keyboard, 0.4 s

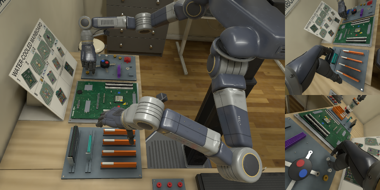R -185 789 927, 1 100 0, 23 0 -97, 10, tips 15 29 124, 15 65 125, 6 44 74, -10 40 66, -22 39 60. L -14 633 437, 0 100 0, 75 0 -66, 96, tips 15 12 123, 21 -106 124, 4 -106 125, -13 -107 122, -28 -104 102. Base. Camera 825, 8 72 69, 99 -10 0

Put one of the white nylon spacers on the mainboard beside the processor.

R> f14 s2 q1
